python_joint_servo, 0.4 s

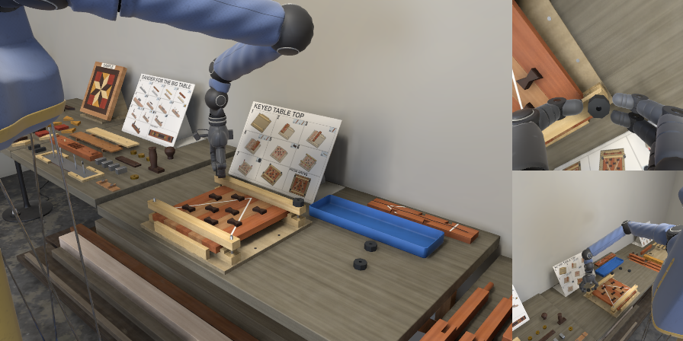R joints 68 54 -96 102 -69 -18 108, 655 -357 91, 0 0 -100, 88 47 0, 43, tips 0 -34 158, 15 32 160, -15 32 160. Torso joints 900. Base. Camera -776 -992 724, 88 31 -37, 32 -95 -2
arm.servo_j([1.188, 0.934, -1.679, 1.784, -1.207, -0.309, 1.886])
arm.gripper.move(0.043)
arm.move_thumb(0.000, -0.034, 0.158)
arm.move_index(0.015, 0.032, 0.160)
arm.move_middle(-0.015, 0.032, 0.160)
torso.move(0.900)
base.move(0.000, 0.000, 0.000)

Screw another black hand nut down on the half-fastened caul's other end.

arm.servo_j([1.239, 0.931, -1.751, 1.787, -1.175, -0.290, 1.172])
